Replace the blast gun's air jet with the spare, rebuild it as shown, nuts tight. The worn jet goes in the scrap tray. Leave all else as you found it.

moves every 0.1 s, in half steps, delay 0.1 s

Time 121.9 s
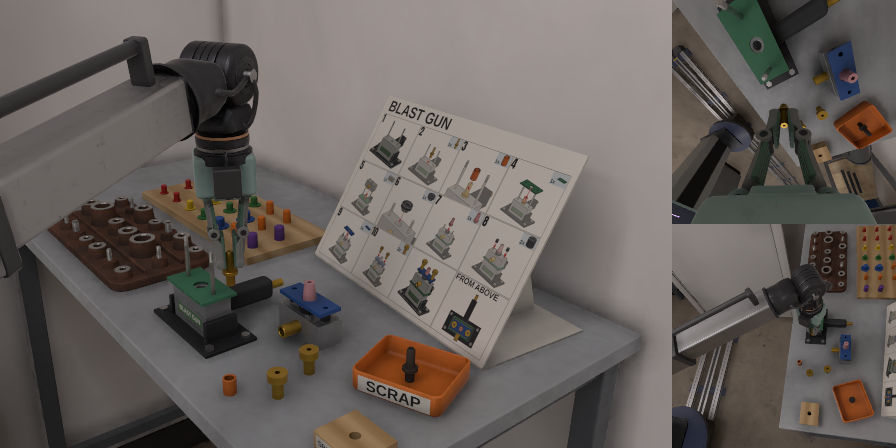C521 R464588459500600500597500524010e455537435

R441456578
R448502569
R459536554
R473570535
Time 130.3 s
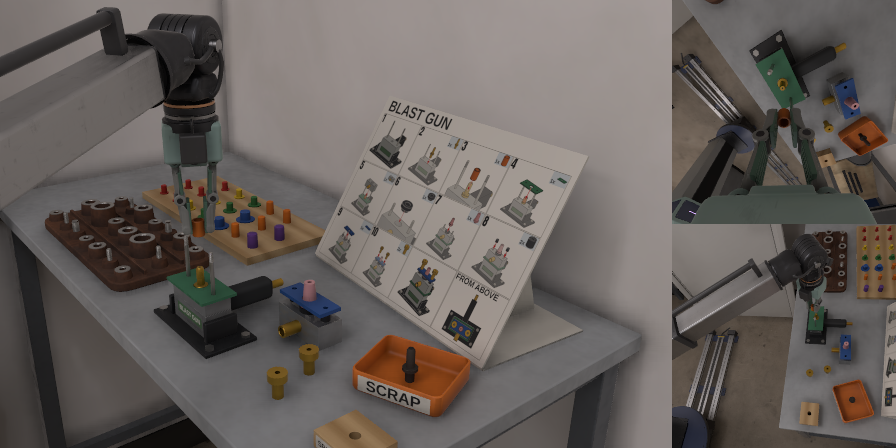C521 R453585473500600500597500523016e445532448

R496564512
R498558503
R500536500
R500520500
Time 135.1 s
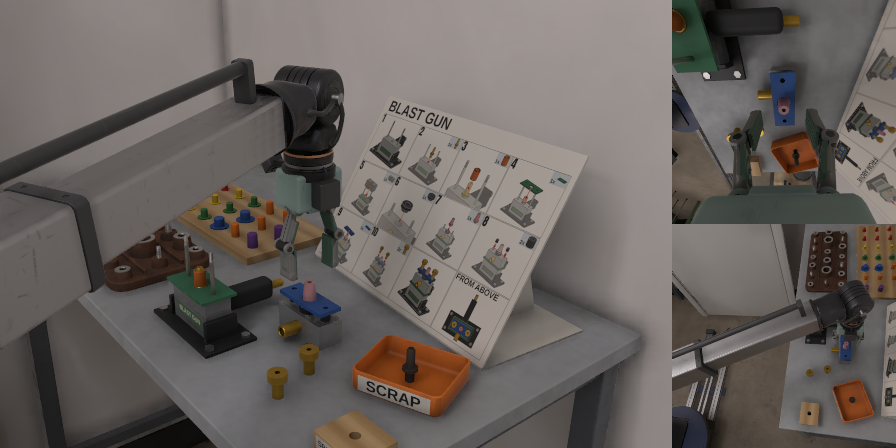C521 R490600472500600500578500563056e478546450

hold
R499508502
R499520502
R499542502
R500560500500498500500
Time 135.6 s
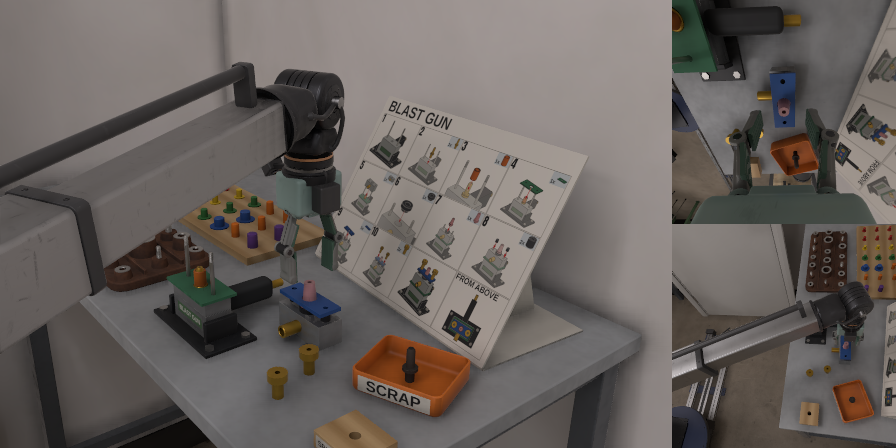C521 R490601472500600500578500563056e479547450

R500568500
R500566500
R500550500
R498536499
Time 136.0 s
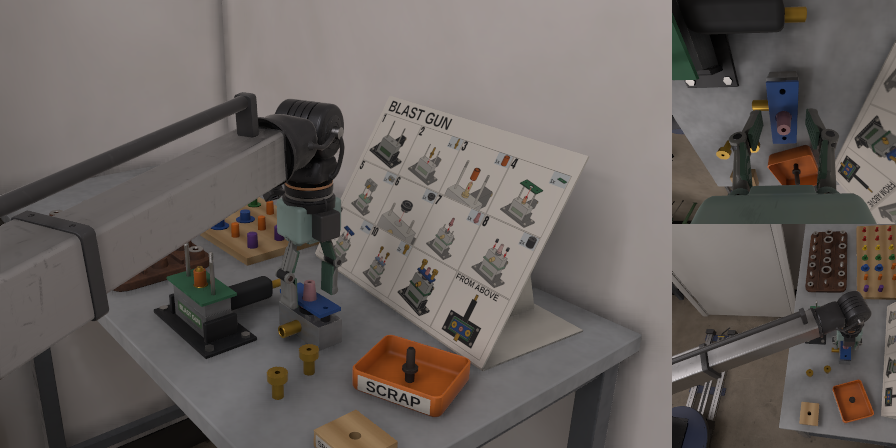C521 R490612472500600500577500564056e479556450

hold
hold
R500502500
R500500500500500500460
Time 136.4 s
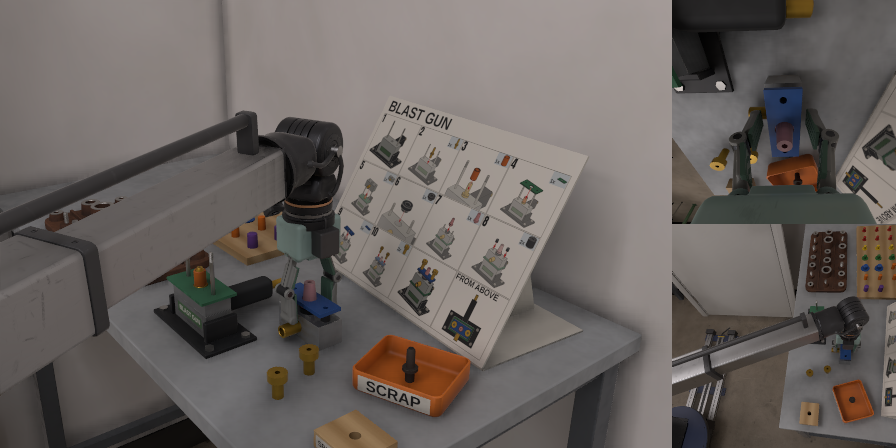C521 R490616472500600500577500564056e478560449

R500500500500500500460
R500500500500500500460
R500500500500500500460
R500500500500500500490
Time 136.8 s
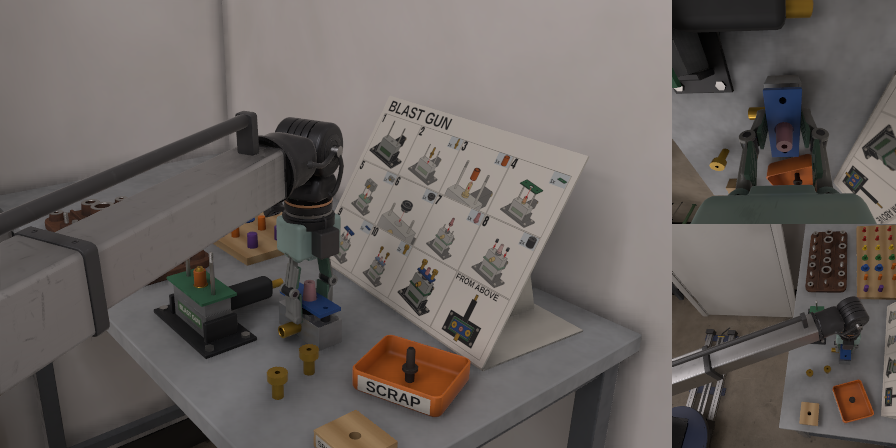C521 R490616472500600500577500564040e478560449

R500500500500500500490
R500500500500500500490
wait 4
R500492500
R500480500
R497456500
R493430500
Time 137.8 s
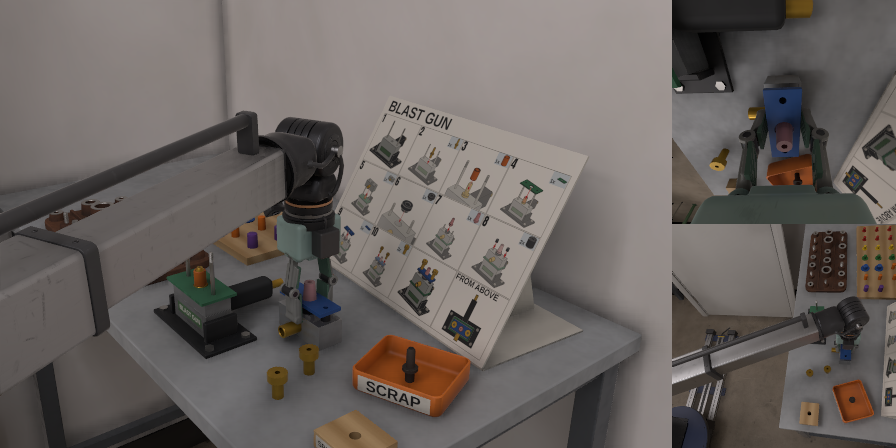C521 R490616472500600500577500564040e478560449

R479410501
R463396502
R444390505500502500500
R431386505
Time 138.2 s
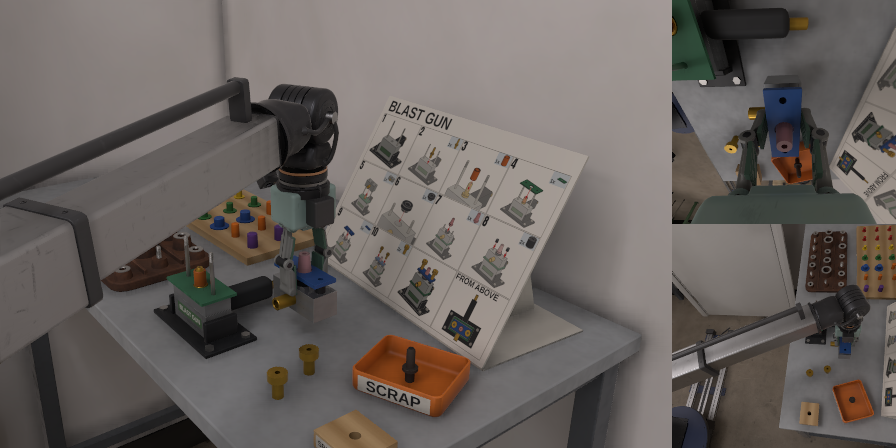C521 R487604472500600500577500564040e476549450

R418392508
R408400508
R397414510
R393432509
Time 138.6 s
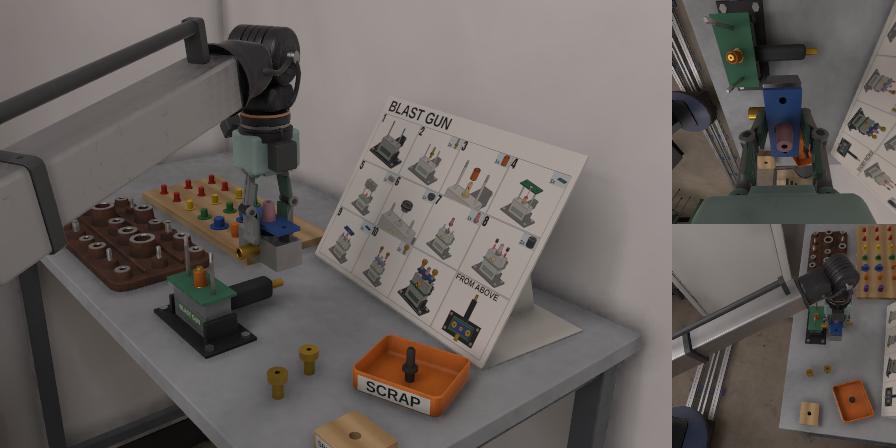C521 R475586473500600500578500563040e464533451

R397454510
R411476508
R435500506
R458516503
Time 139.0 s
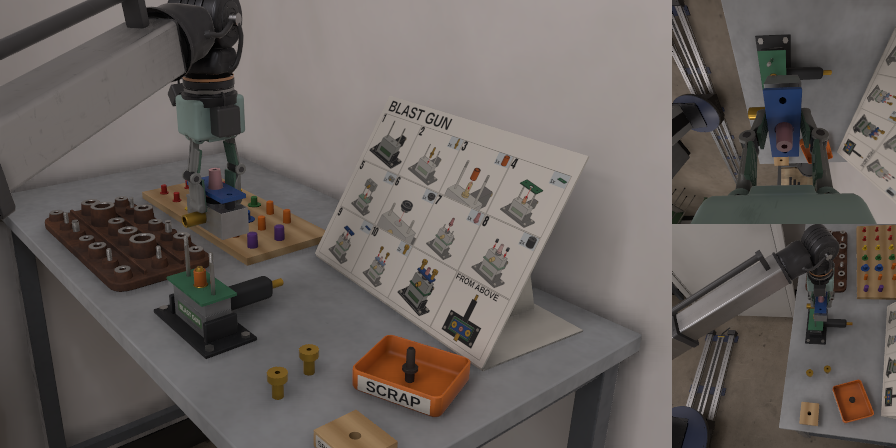C521 R458577475500600500578500563040e449525452

R479524501
R490524500
R497518500
R498510499
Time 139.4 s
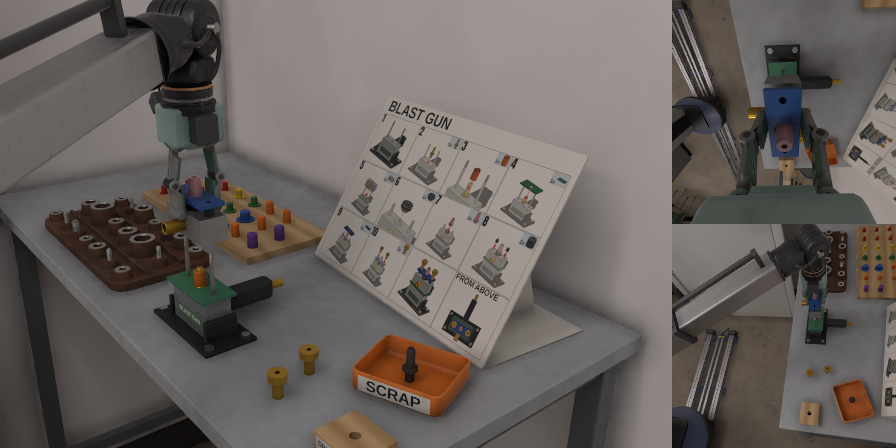C521 R452581475500600500578500563040e444528452

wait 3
R500496500
hold
R500498500
R498502499500502500500
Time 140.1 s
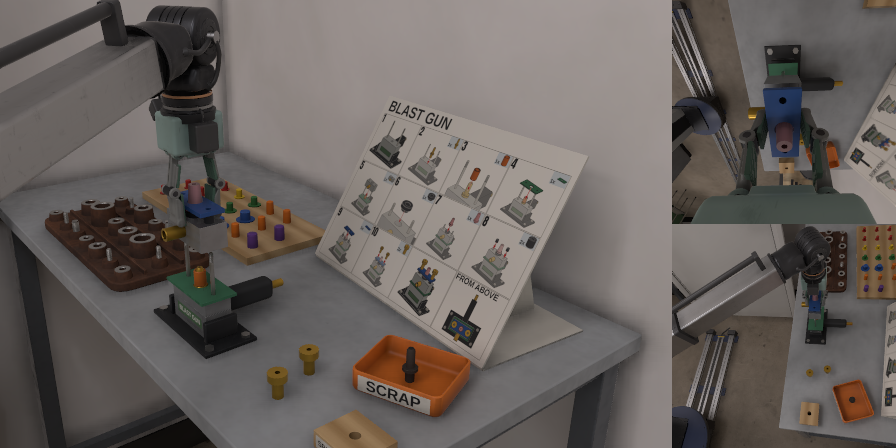C521 R452583475500600500578500563040e444530452

R498504499
R498506499
R500506500
R500506500
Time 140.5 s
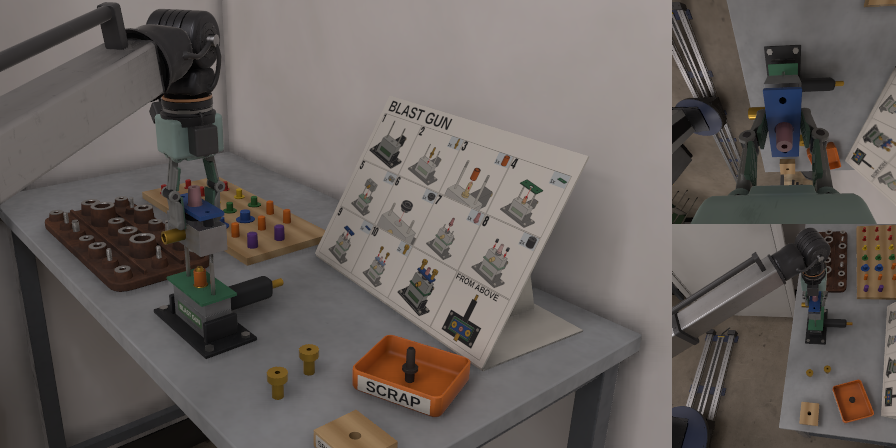C521 R452584475500600500578500562040e444531452

R500504500
hold
hold
hold
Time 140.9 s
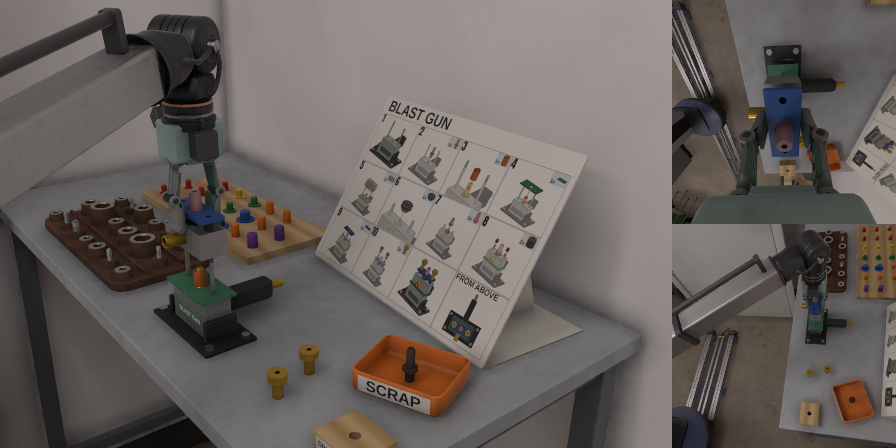C521 R452585476500600500578500562040e444532452

R500502497506500499500
R499506494510500500500
R499510494
R499510494
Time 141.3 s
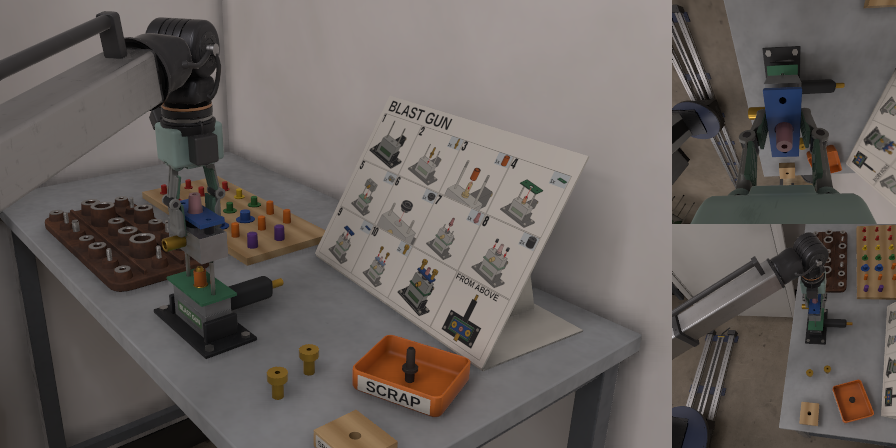C521 R452586475500600503578498562040e444533451

R501510498500500500500
R500510500497500500500
R500508500
hold
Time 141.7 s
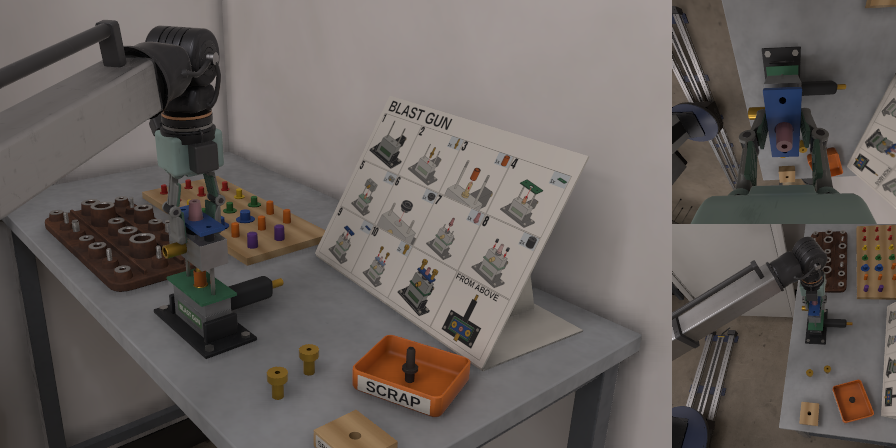C521 R452589475500600504578498562040e444535449

hold
R500496500
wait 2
R500504500496500499500
R499512502493500500500
R499526502
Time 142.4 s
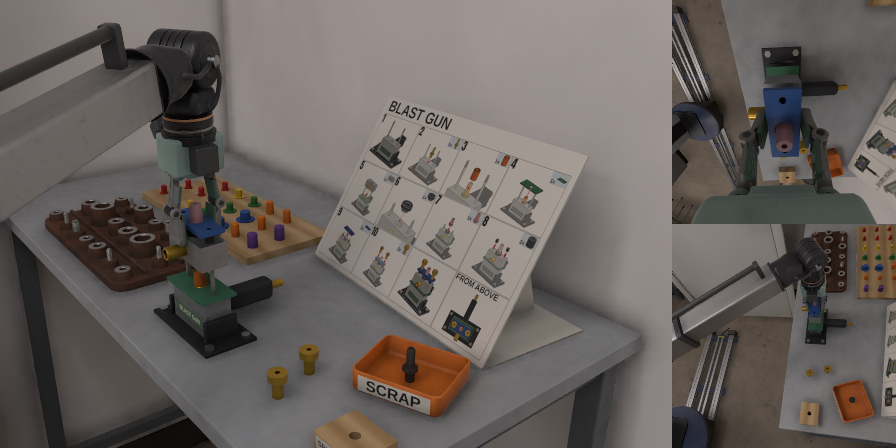C521 R452589475500600503578498562040e444536450

R499536502
R500540500
R500538500
R500528500
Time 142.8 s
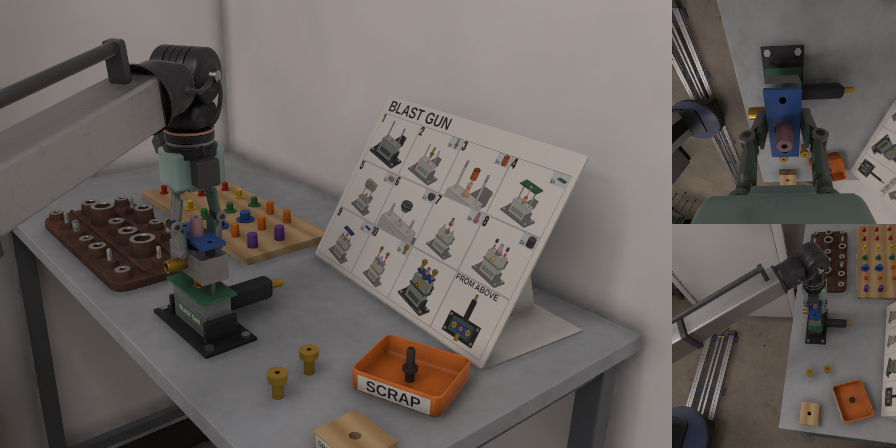C521 R452595475500600500578500562040e444541452

R500518500
hold
hold
hold
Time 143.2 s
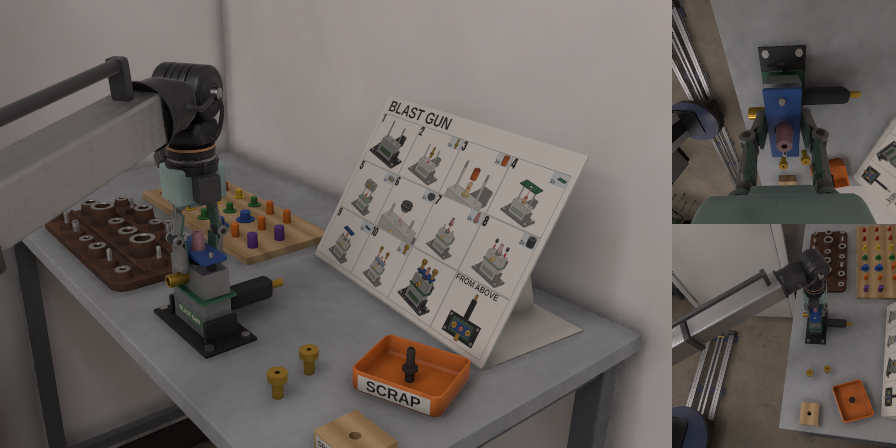C521 R452600475500600500578500562040e444545452

R500500500500500500516
hold
hold
hold
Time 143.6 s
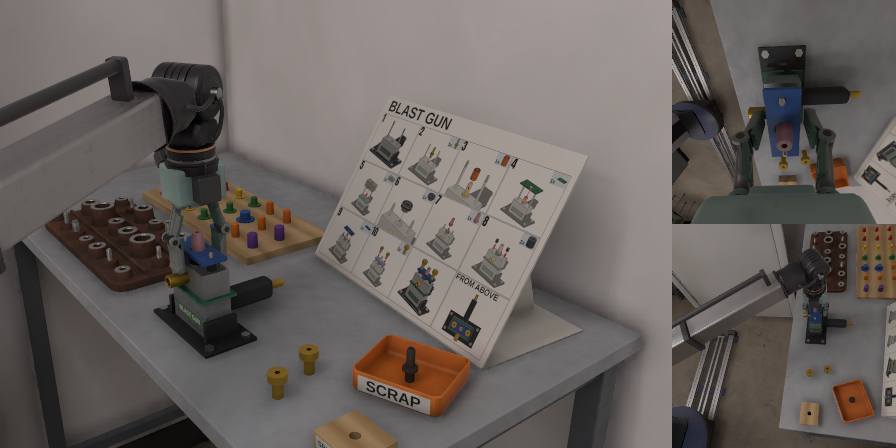C521 R452600475500600500578500562056e444545452

R498502499
hold
hold
hold
R500486500
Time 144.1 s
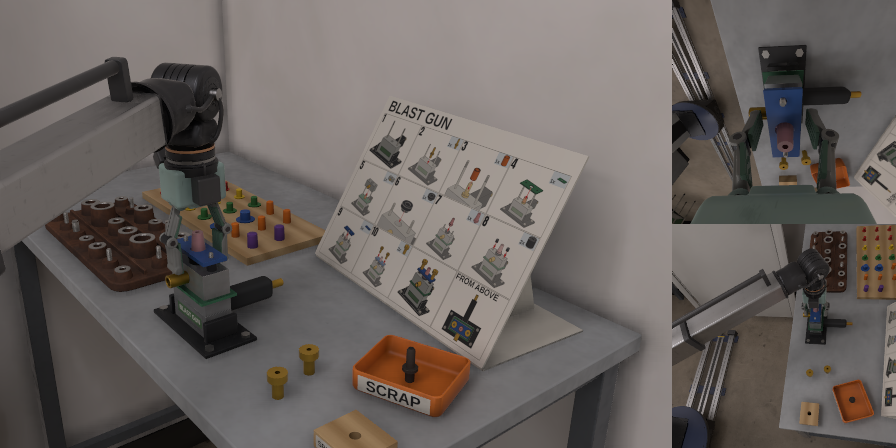C521 R452600475500600500578500562056e444546452

R500468500
R500438500
R501416498500498500500
R505412496500484500500
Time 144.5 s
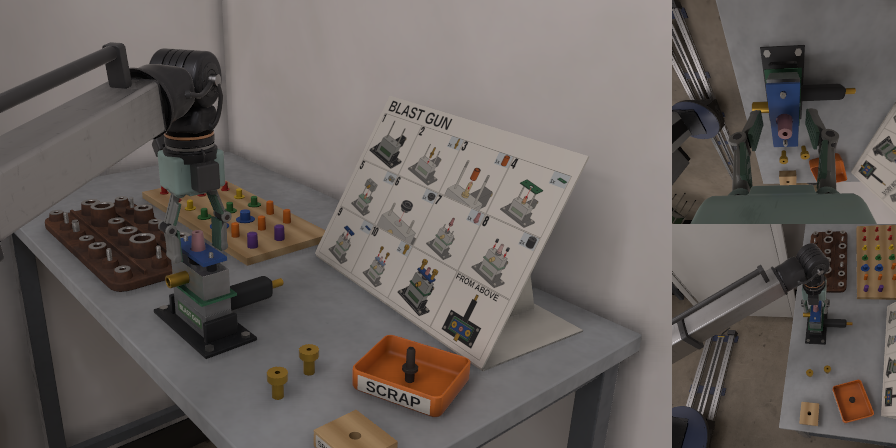C521 R452594475500600500578500562056e444542452

R514424491500470500483
R533456477500456500500
R553488463500450500500
R579520442500446500500
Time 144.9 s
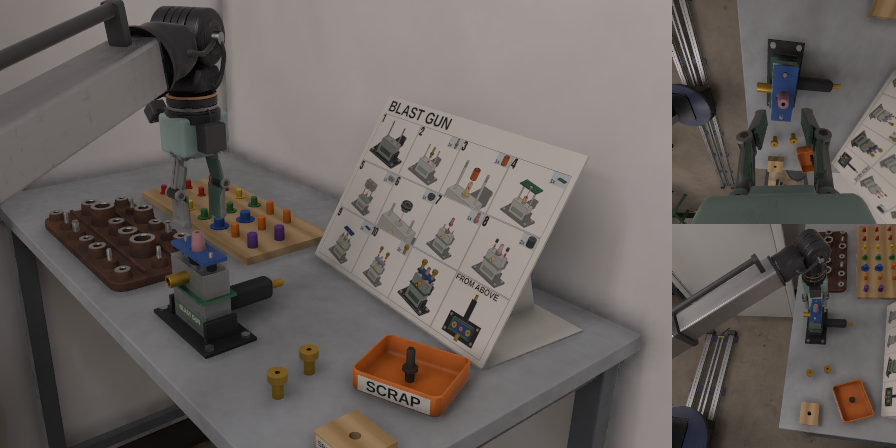C521 R455582473500600500566500575038e445530451

R596544430500444500500
R608560421500444500500
R610568418500444500500
R610574418498444499500
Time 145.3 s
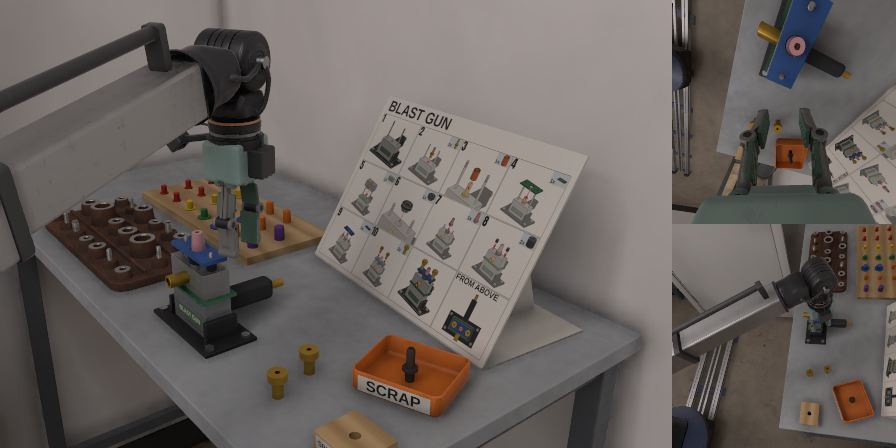C521 R468588463500600500543500590039e458535441

R605578421498444499500
R588578437500444500500
R566578452500446500500
R539566472500460500500
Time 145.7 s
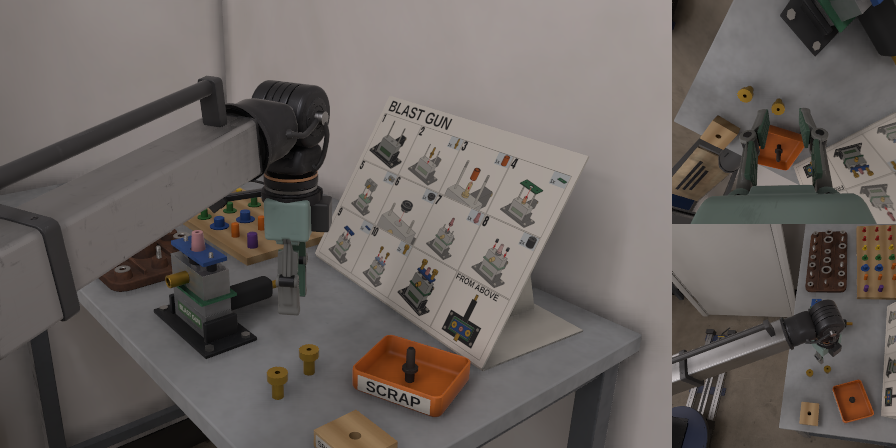C521 R487602449500600500508500600039e474546429

R518552486
R506532495
R501518498
hold
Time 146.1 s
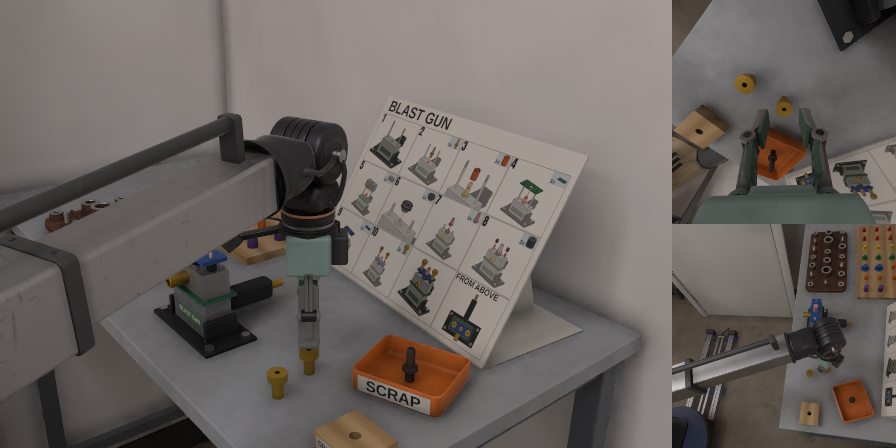C521 R491611447500600500494500600039e478555425

hold
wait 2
R500506500500498500500
R500514500
R500526500
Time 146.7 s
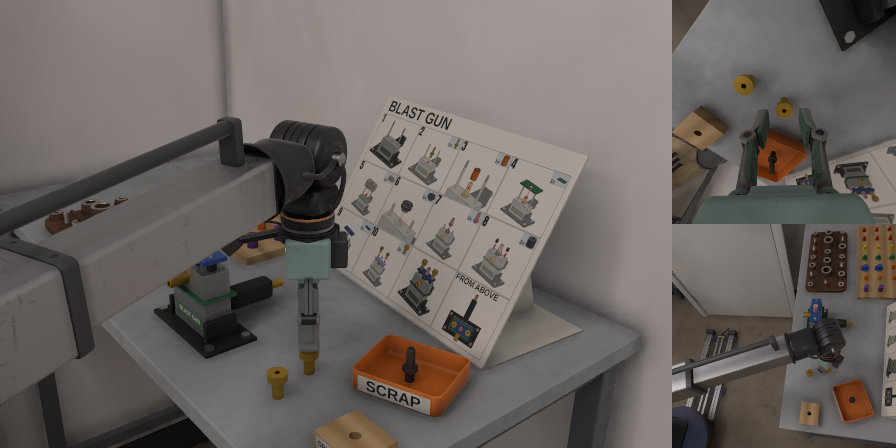C521 R491611447500600500494500600039e478556425

R500532500
R500530500
R500522500
hold
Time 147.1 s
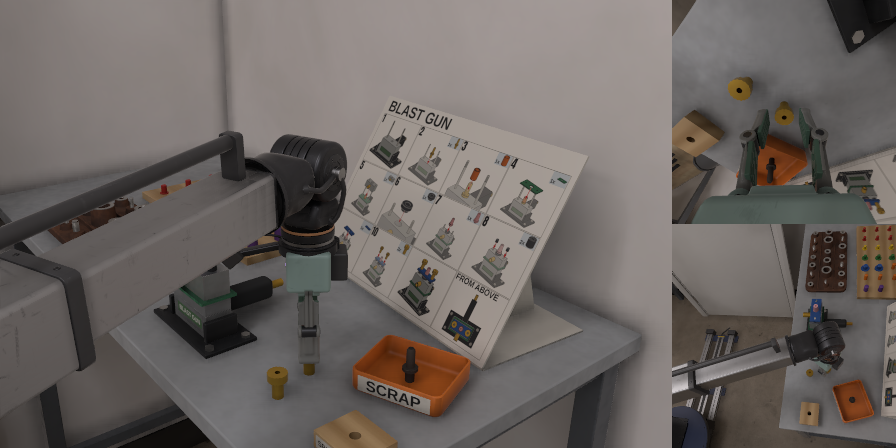C521 R491616447500600500493500600039e478560425

hold
hold
R500500500500500500461
hold
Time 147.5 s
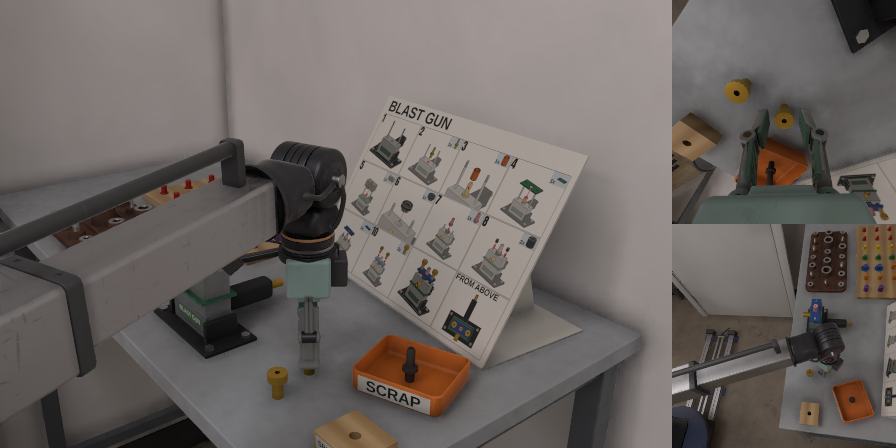C521 R491617447500600500493500600039e478561425

hold
hold
hold
hold
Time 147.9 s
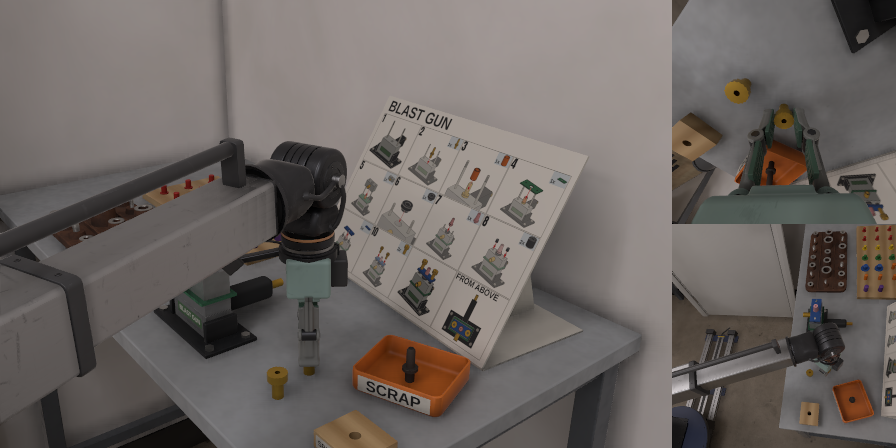C521 R491617447500600500493500600024e478561425

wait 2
R500488500
R496472502500496500500
R487444510500484500500
R471422521500470500500
R450404540500460500500
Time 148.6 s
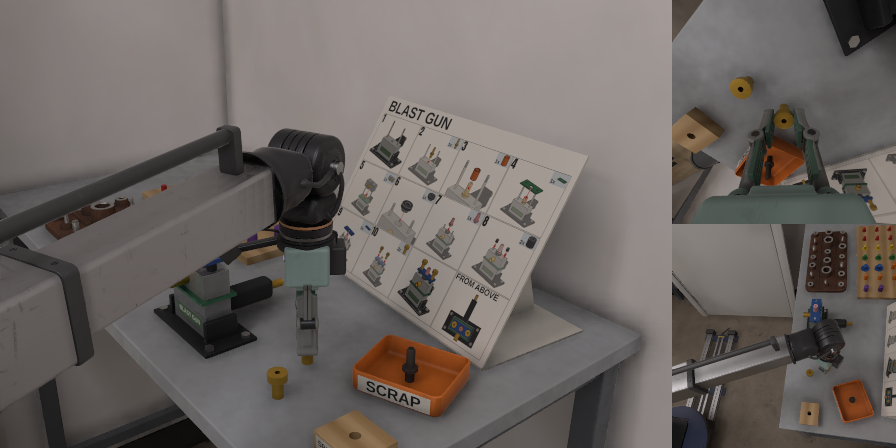C521 R490612447500600500489500599024e478558426

R432396554500456500500
R418394566500454500500
R412398569500454500500
R409402574500454500500
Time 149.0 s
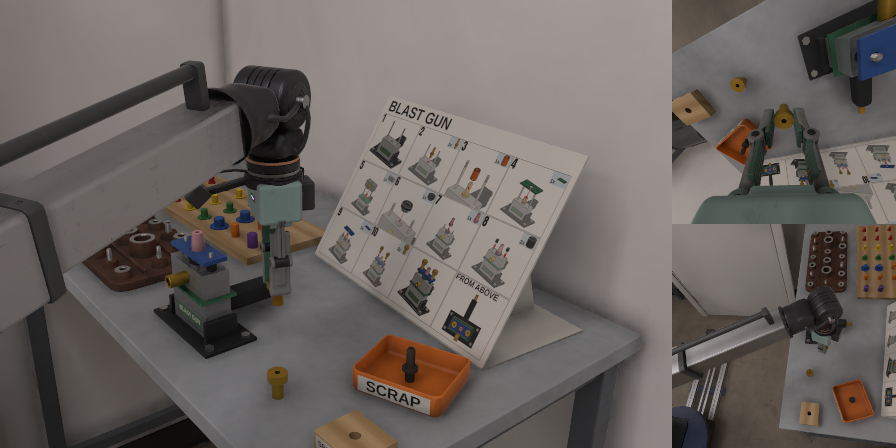C521 R479595456500600500464500593024e469543433

R405408576500456500500
R397420583500456500500
R393436585500456500500
R398458581500456500500
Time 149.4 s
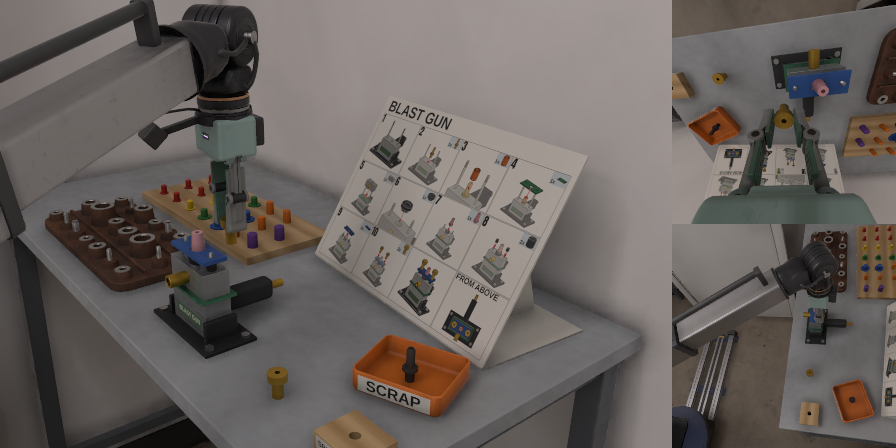C521 R463580469500600500441500581024e455529445

R410480572500456500500
R433506555502454501500
R456526535502456501500
R478540516502466501500
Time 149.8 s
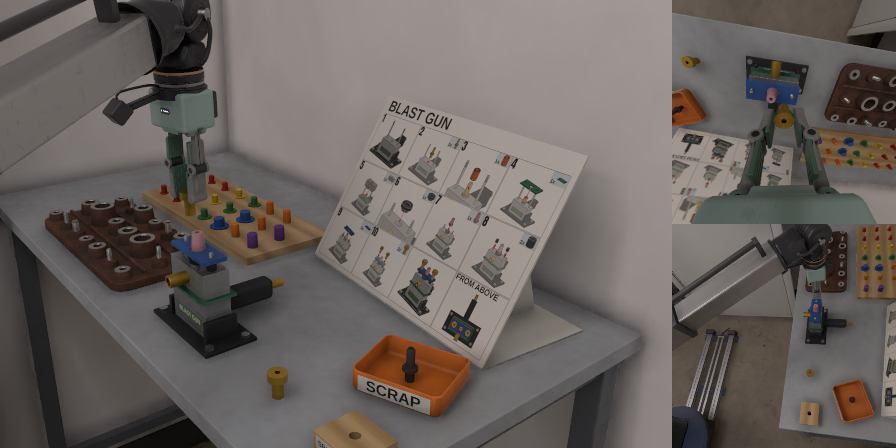C521 R448577481501600500422501563024e441524457

R492540507500478500500
R499530502
R500518500
hold
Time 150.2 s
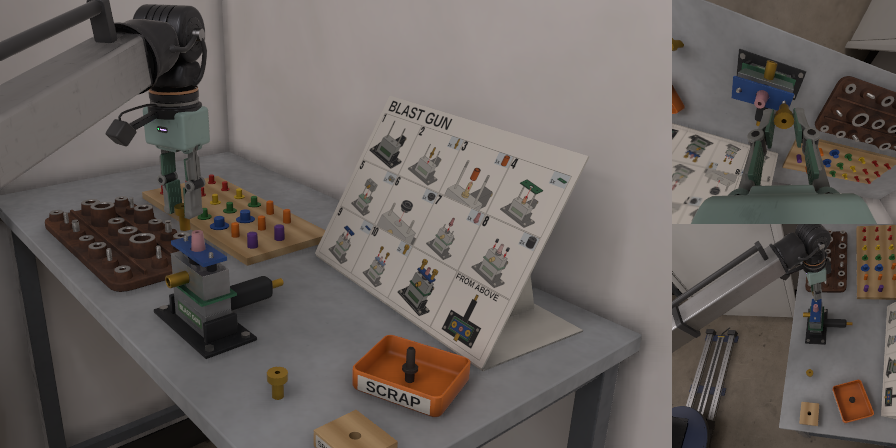C521 R446583482500600500415500552024e439530459

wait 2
R500502500
R500506500
R500508500
R500510500
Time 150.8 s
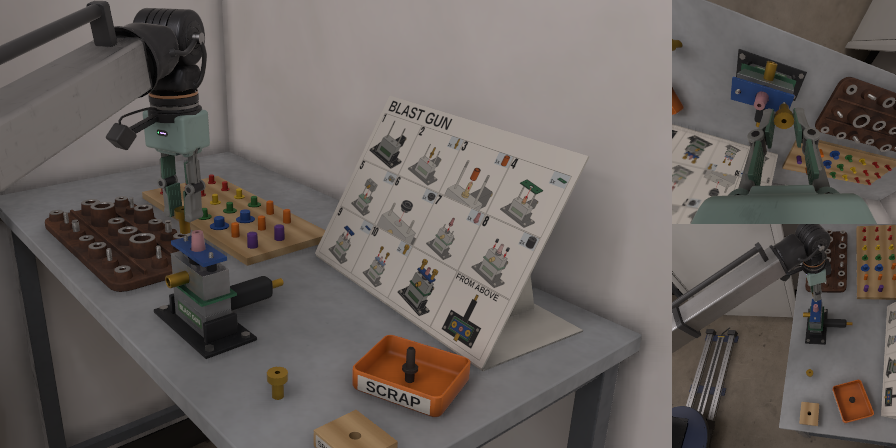C521 R446584482501600500415500552024e439531459

R500510500
R500508500
R500506500
hold
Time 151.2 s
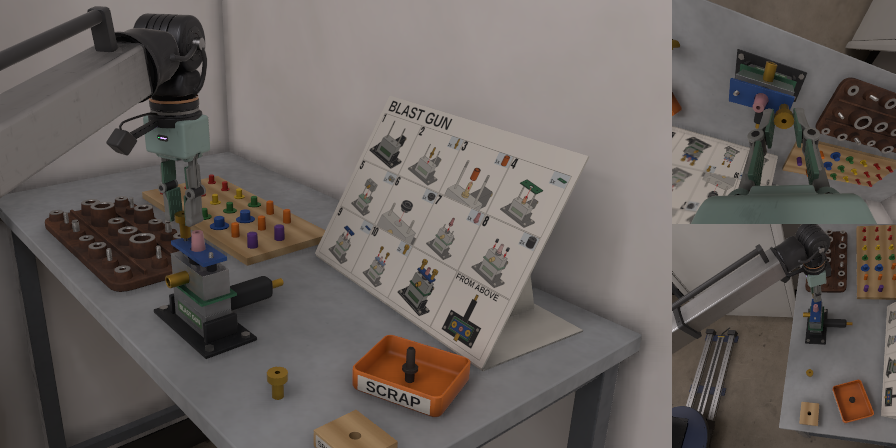C521 R446586482500600500415500552024e439533459

hold
R500502500500548500500
R499502502500598500500
R499502502500638500500
R499502502500650500500
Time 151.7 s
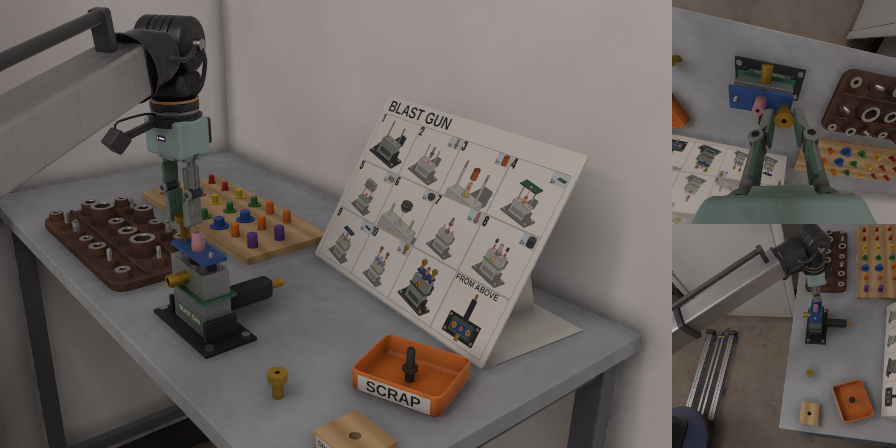C521 R446586482500600500428500569024e439533459

R499502502500654500500
R500502500502654501500
R500502500502656501500
R500502500500654500500
